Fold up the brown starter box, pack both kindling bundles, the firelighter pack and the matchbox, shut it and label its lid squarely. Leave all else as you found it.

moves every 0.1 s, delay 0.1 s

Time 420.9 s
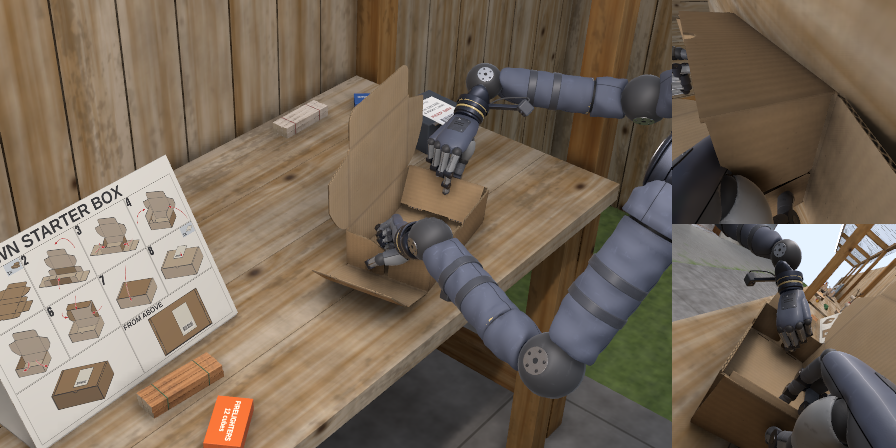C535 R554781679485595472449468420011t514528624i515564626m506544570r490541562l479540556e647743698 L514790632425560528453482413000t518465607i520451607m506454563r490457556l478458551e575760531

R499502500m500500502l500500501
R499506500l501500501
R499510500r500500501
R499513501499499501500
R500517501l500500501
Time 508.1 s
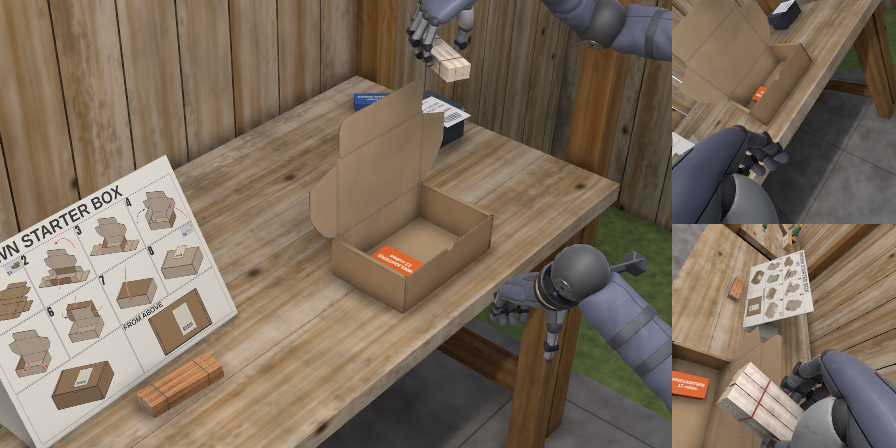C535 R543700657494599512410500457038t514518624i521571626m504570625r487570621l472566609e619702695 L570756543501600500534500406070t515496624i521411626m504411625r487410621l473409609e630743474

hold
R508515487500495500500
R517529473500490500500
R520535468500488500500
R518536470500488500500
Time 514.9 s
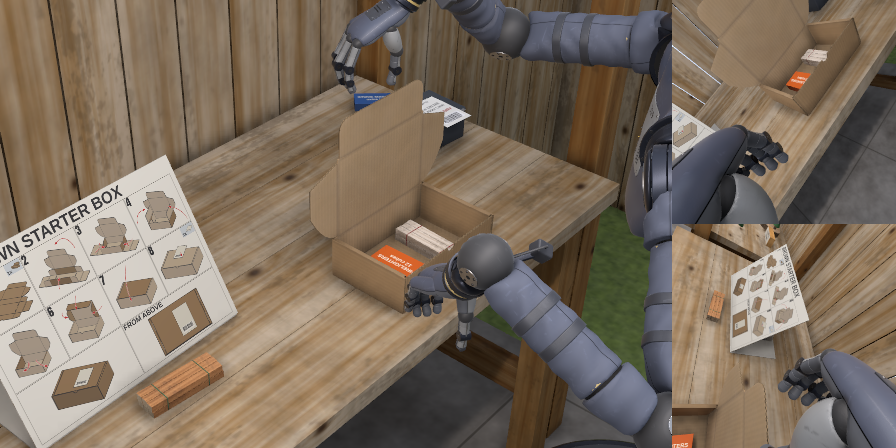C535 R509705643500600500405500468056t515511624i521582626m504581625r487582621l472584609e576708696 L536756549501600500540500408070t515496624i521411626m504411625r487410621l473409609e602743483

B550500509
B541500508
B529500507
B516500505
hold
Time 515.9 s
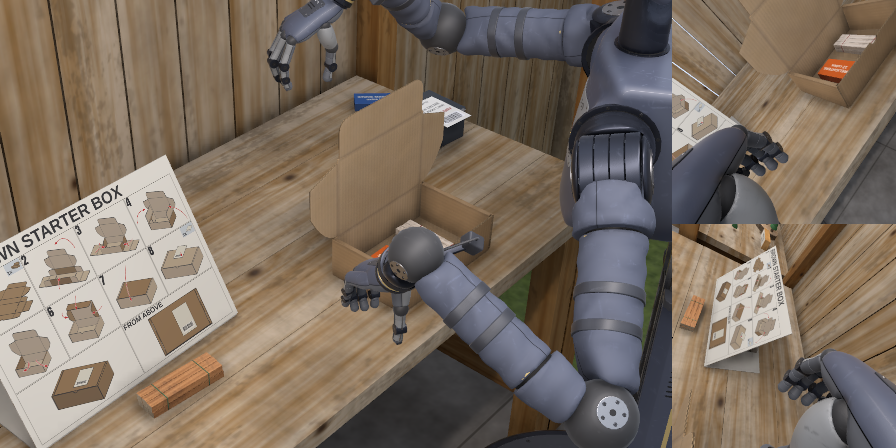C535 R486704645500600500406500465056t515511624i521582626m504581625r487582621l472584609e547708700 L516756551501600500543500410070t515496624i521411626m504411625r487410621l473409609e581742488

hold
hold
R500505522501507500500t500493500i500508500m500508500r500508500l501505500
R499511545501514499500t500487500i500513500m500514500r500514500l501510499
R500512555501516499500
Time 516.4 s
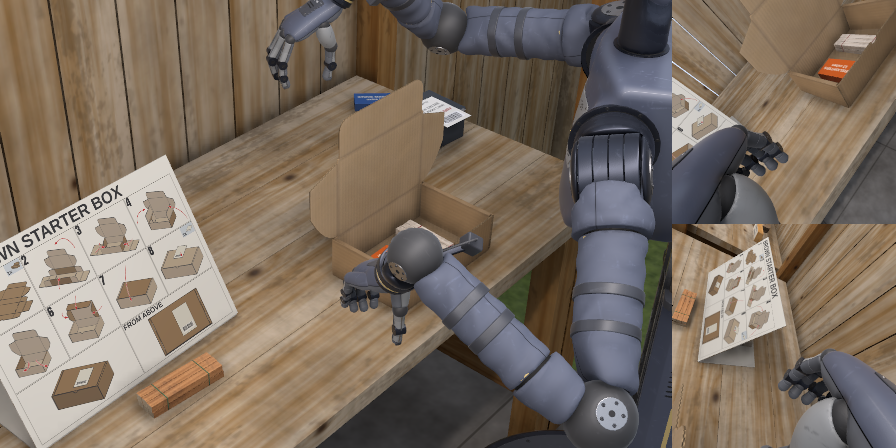C535 R486706651501600501404501472063t515508625i521586626m504585626r487586622l473588609e549708702 L516756551501600500543500410070t515496624i521411626m504411625r487410621l473409609e581742488

R500512554501516499500
R500512552501517500500l499503499
R500512551501516500500
R499511551502516499500
R499512552502517499500
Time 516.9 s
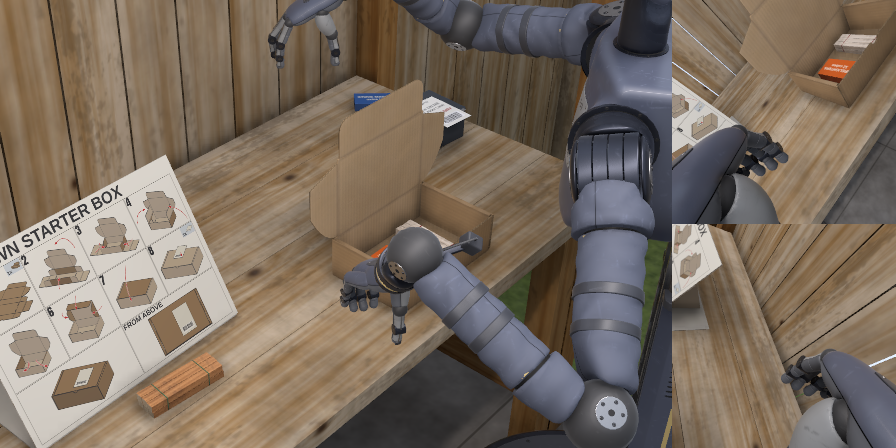C535 R486713680502600502400502503082t515498624i521595626m504595625r487595621l472596607e559713716 L516756551501600500543500410070t515496624i521411626m504411625r487410621l473409609e581743488

R502514552501517499500
R504516551501517499500
R507519549502517499500
R510521547502517499500
R514524545502518499500e524506516
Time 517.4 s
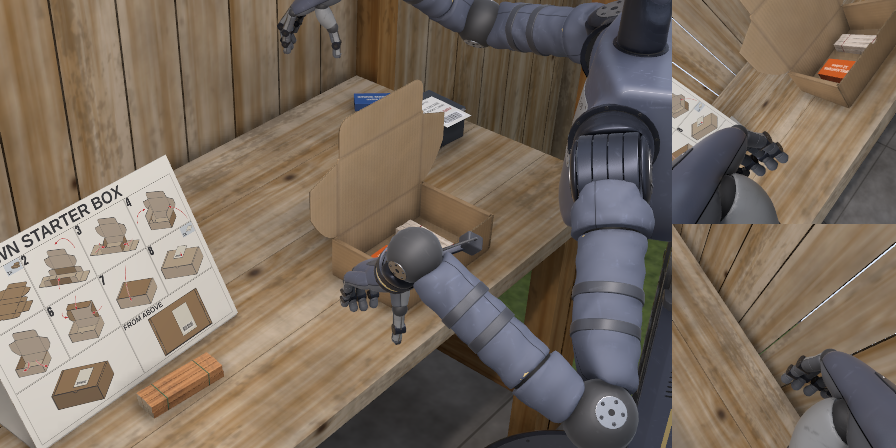C535 R488722708505600503406504535082t515498624i521595626m504595625r487596621l472596607e569715724 L516756552501600500543500410070t515496624i521411626m504411625r487410621l473409609e581743488

R516526543502519499500
R518527542502518499500
R518528541502518499500
R518528541501518500500
R518528541501518500500
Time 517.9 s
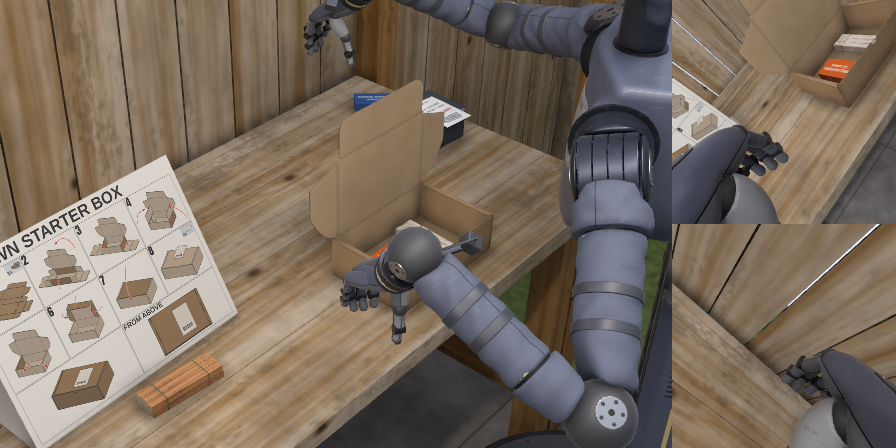C535 R497737732508600504424504565082t515498624i521595626m504595625r487596621l472596607e582720732 L516756552501600500543500410070t515496624i521411626m504411625r487410621l473409609e581743488

R519528541502518499500
R519528541502518499500
R518528541502518499500
R518528541502518499500
R519528541501518499500e509502503
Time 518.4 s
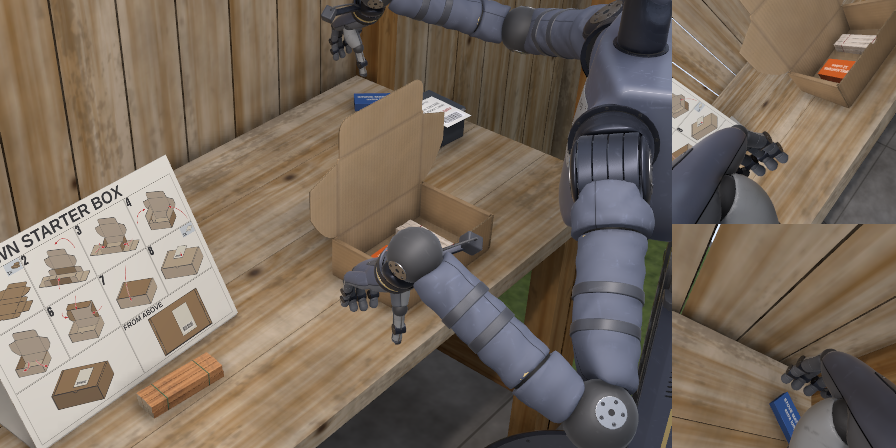C535 R507752755511599503451503587082t515498624i521595626m504595625r487596621l472596607e592724735 L516756552501600500543500410070t515496624i521411626m504411625r487410621l473409609e581743488

R519528541501519499500e507501502
R518528541502518499500
R518528541502518499500
R518528540502518499500
R517526537502517499500
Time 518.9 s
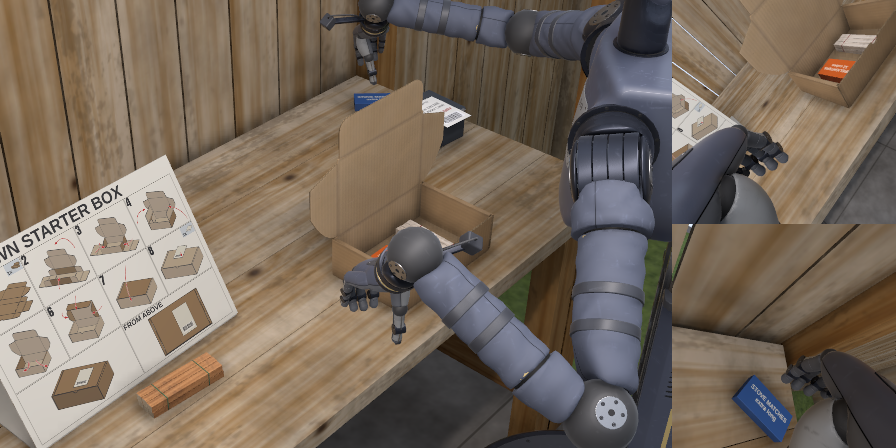C535 R518768777513599501484501599082t515498624i521595626m504595625r487596621l472596607e595726735 L516756552501600500543500410070t515496624i521411626m504411625r487410621l473409609e581743488

R511516523501510500500
R504505508501503500500
hold
hold
R499499499500500500500
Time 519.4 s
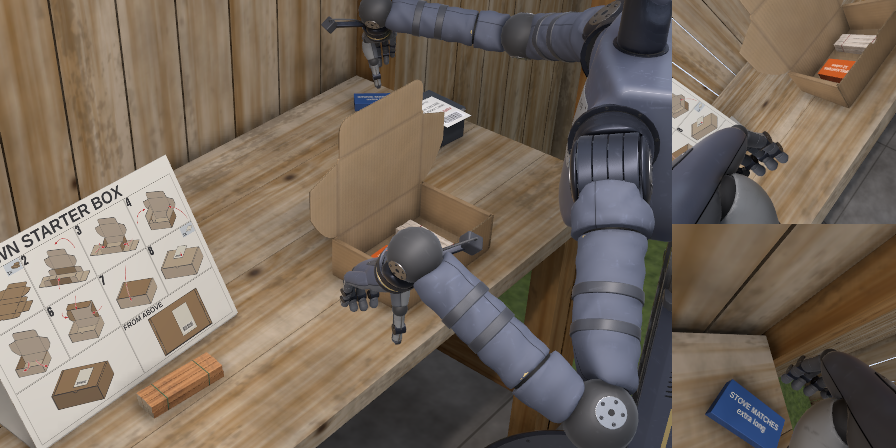C535 R522774786514599501497500600082t515498624i521595626m504595625r487596621l472596607e593727734 L516756552501600500543500410070t515496624i521411626m504411625r487410621l473409609e581743488

hold
R501506503t500505500i500497500m500495500r500495500l500496502
R503517509
R504525510r500495500
R502528507t500504500i500497500m500495500r500495500l501496501
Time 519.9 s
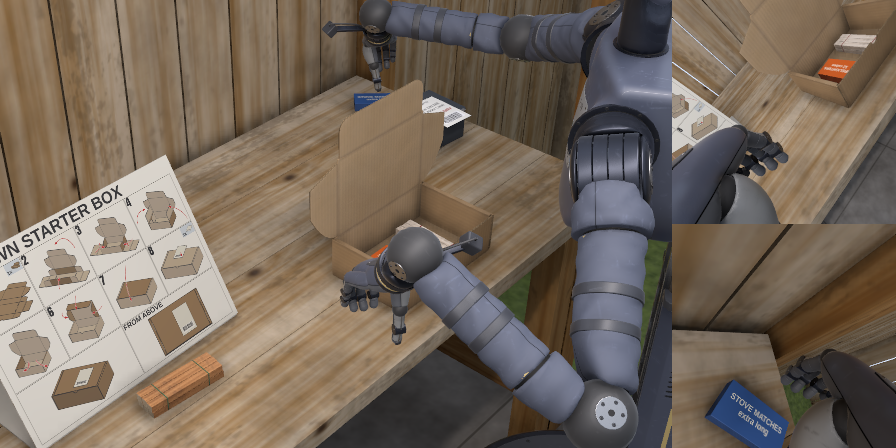C535 R523778788514599500497500600075t515503624i521592626m504591625r487591621l472592608e592727733 L516756551501600500543500410070t515496624i521411626m504411625r487410621l473409609e581743488

R501526503t500504500m500495500r500495500l501493501
R500521500t500504500i500497500m500495500r500495500l500493501
R501516500t500504500i500497500m500495500r500495500l500494500
R500513500t500504500m500495500r500495500l500496500
R500510500t500504500i500497500m500495500r500495500l500496500
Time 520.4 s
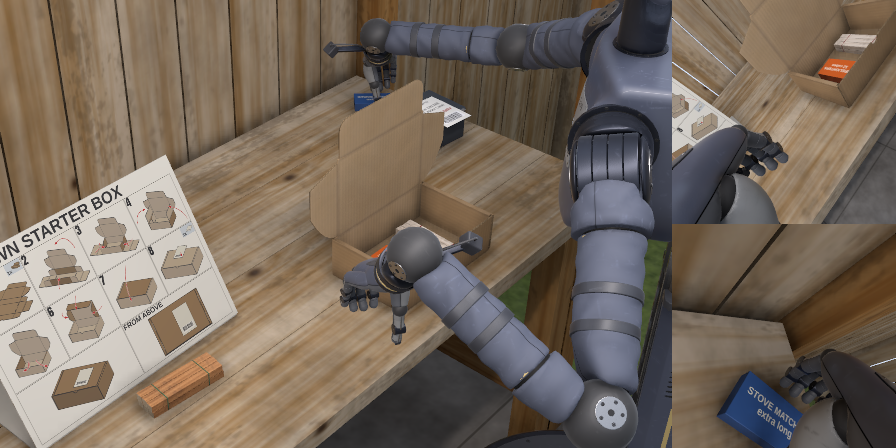C535 R523790789514599500497500600065t515507624i521589626m504585626r487585621l473584609e591731730 L516756552501600500543500410070t515496624i521411626m504411625r487410621l473409609e581743488

Rt500504500i500497500m500495500r500495500l500495500
Rt500504500i500497500m500495500r500495500
Rt500504500i500497500m500495500r500495500l500496500
Rt500504500i500497500m500495500r500495500l500495500
R500500500t500504500i500496500m500495500r500495500
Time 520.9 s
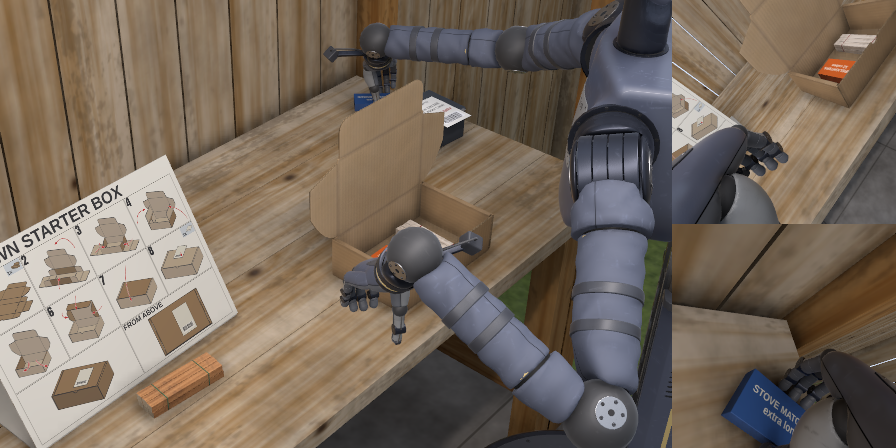C535 R523792789514599500497500600053t515513624i521584626m504577626r487576621l473577609e590732729 L516756552501600500543500410070t515496624i521411626m504411625r487410621l473409609e581743488

Rt500499500i500496500m500499500r500495500l500495500
Ri500496500r500501500l500495500
Ri500495500l500495500
R500496500t500501500i500495500l500495500 L502497490500496500500
R500489500i500494500l500495500 L504493473500489500500
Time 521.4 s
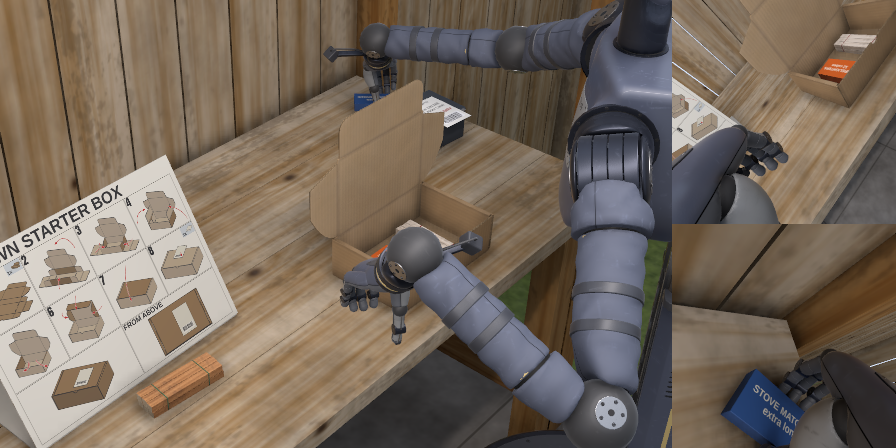C535 R523792789514599500497500600050t515512625i521578626m504576626r487575622l473569609e590732729 L516756551501600500543500410070t515496624i521411626m504411625r487410621l473409609e581743488

R500477500i500494500l500495500 L507490461500484500500
R500464499t500503500i500498500m500499500l500501500 L508489457500483500500
R499457496500498500500t500508499i500497499m500498499r500499500l500506500e508484511 L508489456500483500500
R497456491500496500500t501514499i500495499m500496499 L507489457499483500500
R494459482500492500500t501515498i500492498r500498500 L506489457499483500500
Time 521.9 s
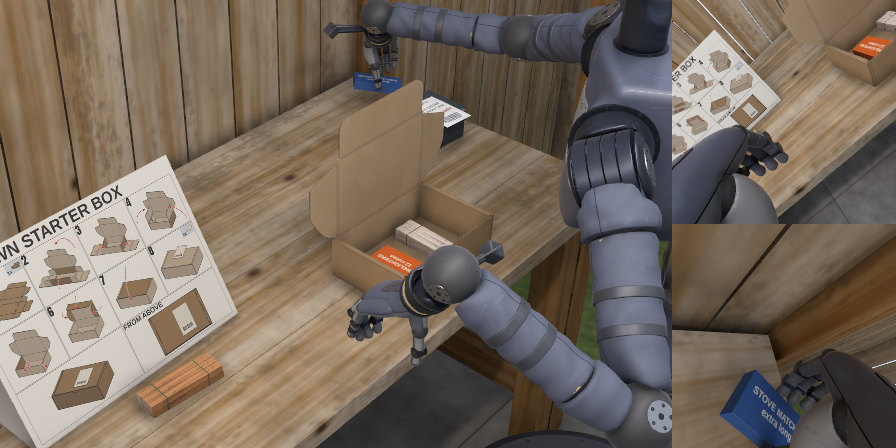C535 R522775788514599501495500600047t515513624i521575626m504574625r487575622l472569609e593727733 L519750530500600501568501426070t515496624i521411626m504411625r487410621l473409609e594745490

R490463471500488500500 L506489457500483500500
R487467463499484500500t501514498i500488498m500496499r500498500l500498500 L506492467500486500500
R486469460499482499500 L503497484
R486471459500482499500r500498500
R485472459500482500500 L499500500
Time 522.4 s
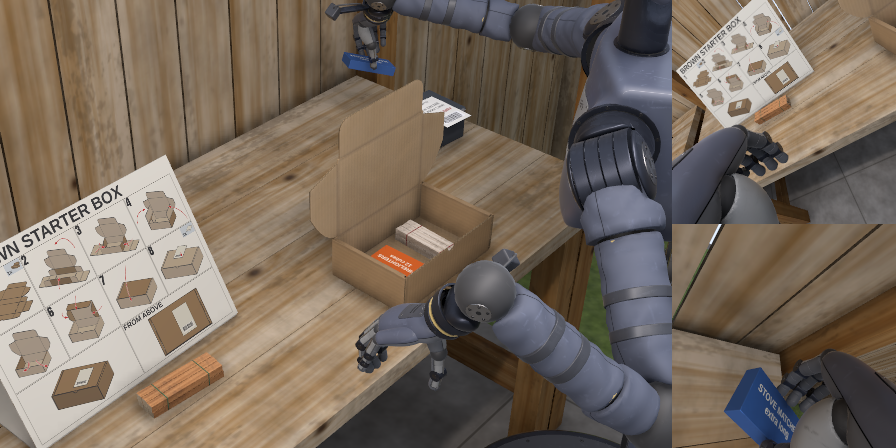C535 R516756770513599505468500595043t515516624i521575626m504572625r487573622l472569609e597723736 L522746514499600501582501443070t515496624i521411626m504411625r487410621l473409609e601747492

R485472459499482500500e496492502
R485471459499482500500m500497500r500498500
R486470459500482500500
R486471458500481500500
R486472459499481500500
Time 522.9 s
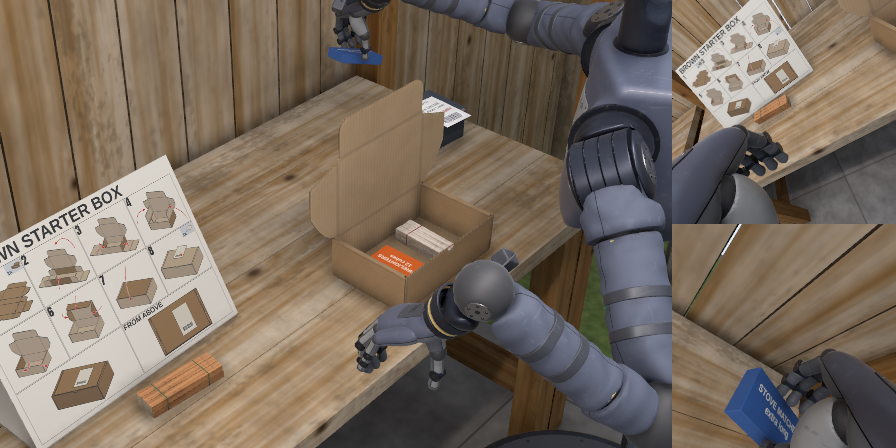C535 R508740748511599510438499578043t515516624i522575626m504572625r487570622l472569609e594720737 L521746514500600500582500443070t515496624i521411626m504411625r487410621l473409609e601747492

R485472459499482500500i499488498r500498500
R486472458499482500500
R486472458500482500500
R487474458500482500500
R488476457500482500500t502514498r500498500
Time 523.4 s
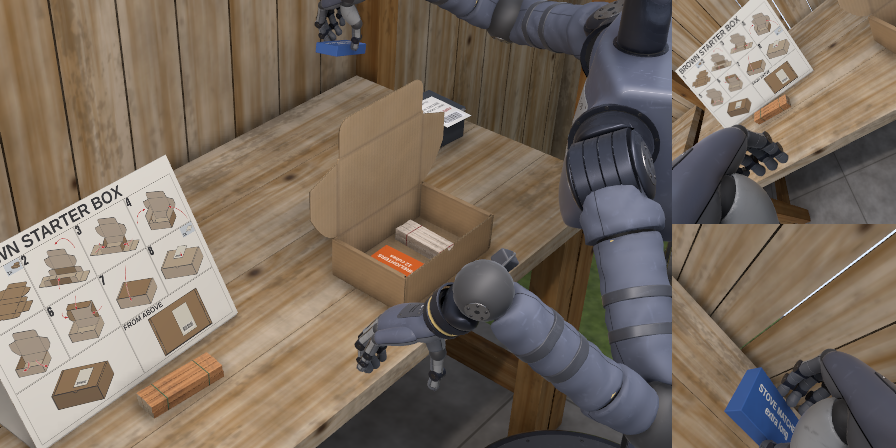C535 R500725725507599512415500552043t515516624i521575626m504572625r487568622l472569609e584717733 L521746514499600500582500443070t515496624i521411626m504411625r487410621l473409609e601747492

R489478456499482500500
R489479456499482500500e478489489
R490481455500482500500
R491483455500482500500
R492485454499481500500
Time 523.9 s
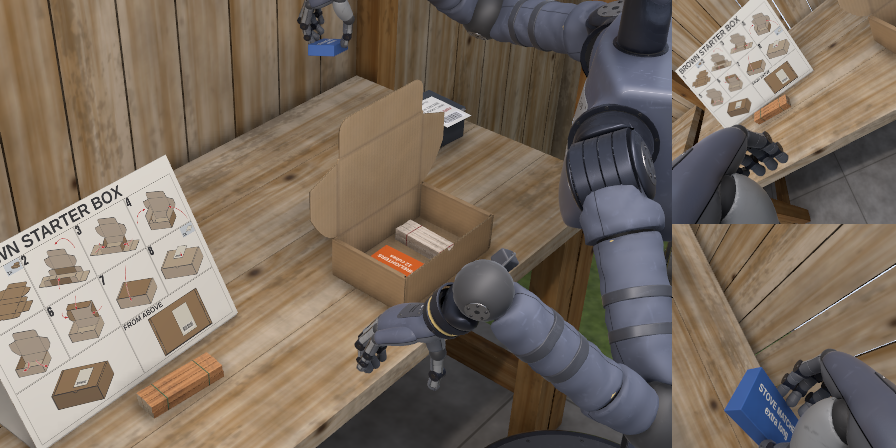C535 R494714700503599514402500520043t515516624i521575626m504572625r487567621l472569609e571712727 L521746514499600500582500443070t515496624i521411626m504411625r487410621l473409609e601747492

R492487454499481500500
R493488453500482500500
R494489453500482500500
R494489452500482500500
R494489452500482500500
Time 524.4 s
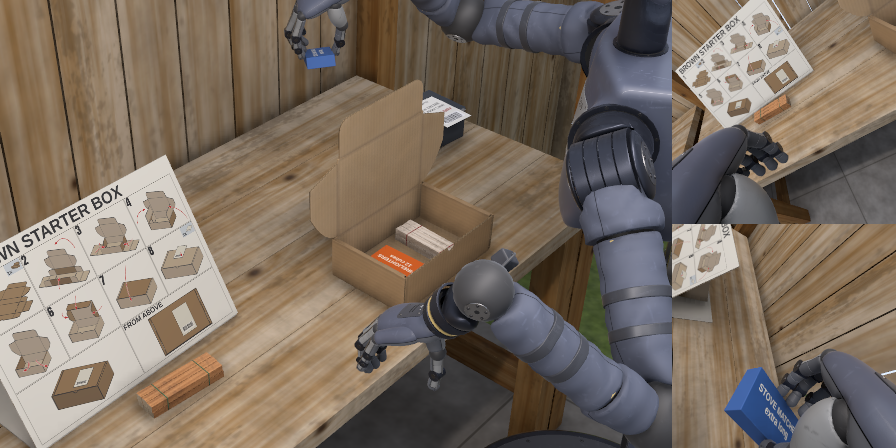C535 R490707675498599514401500485043t515516624i521575626m504572625r487567621l472569609e559709717 L521746514499600500582500443070t515496624i521411626m504411625r487410621l473409609e601747492

R494489453499482500500
R494489453499482500500
R494489453500482501500
R494490452500482501500
R494490452499482500500e486483477
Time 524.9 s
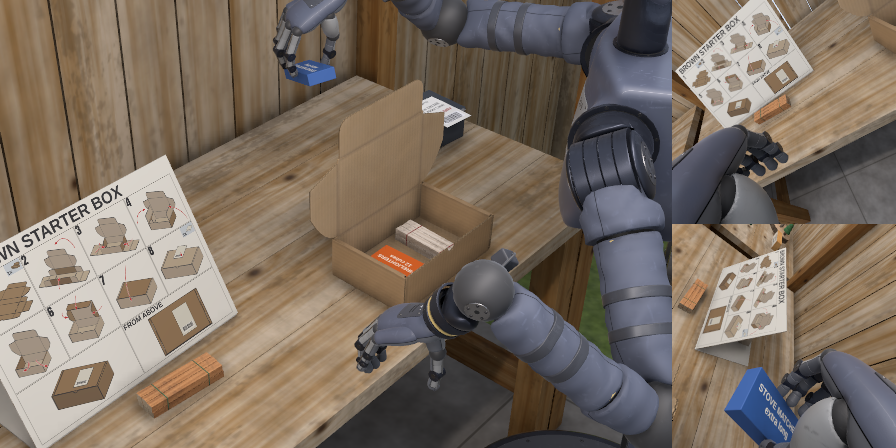C535 R486701648493599513412500452043t515516624i521575626m504572625r487567621l472569609e549705703 L521746514499600500582500443070t515496624i521411626m504411625r487410621l473409609e601747492

R494489453499482500500e489471483
R493489454500482500500e490471481
R494489453500482500500e489480472 Le500500500
R495492463499486500500
R498496483499493501500
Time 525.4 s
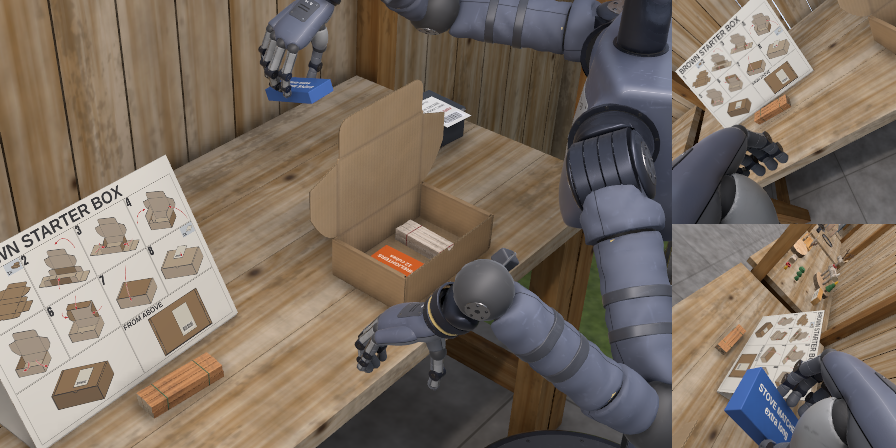C535 R483695622490599510434501425043t515516624i521575626m504572625r487567621l472569609e542693690 L521746514499600500582500443070t515496624i521411626m504411625r487410621l473409609e601747492

R500499498
hold
hold
hold
hold
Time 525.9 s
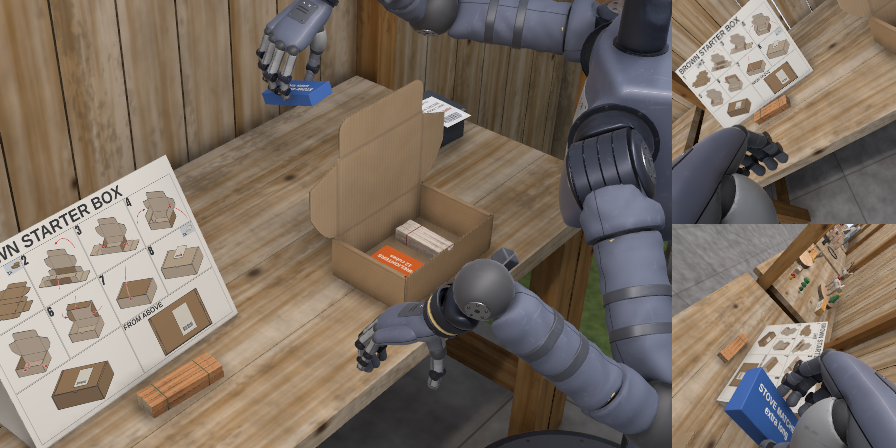C535 R482695620489599509436500423043t515516624i521575626m504572625r487567621l472569609e541692687 L521746514499600500582500443070t515496624i521411626m504411625r487410621l473409609e601747492

L499500499
hold
L500499500
hold
hold
B500500499
